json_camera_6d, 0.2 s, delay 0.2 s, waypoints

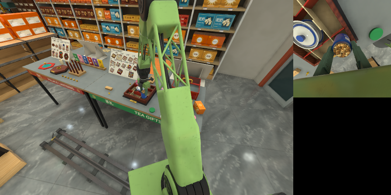R -25 -39 985, 0 73 69, 67 51 -54, 51. Base. Head -16 43. Camera 746, 0 -73 -69
{"arm": {"position": [-0.025, -0.039, 0.985], "rotation": [0.745, -0.459, 0.483, 0.667, 0.511, -0.543], "gripper": 0.051}, "base": [0.000, 0.000, 0.000], "head": [-0.280, 0.757]}

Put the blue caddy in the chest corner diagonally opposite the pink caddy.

{"arm": {"position": [-0.026, -0.032, 0.993], "rotation": [0.742, -0.462, 0.486, 0.670, 0.513, -0.536], "gripper": 0.045}, "base": [0.000, 0.000, 0.000], "head": [-0.280, 0.757]}
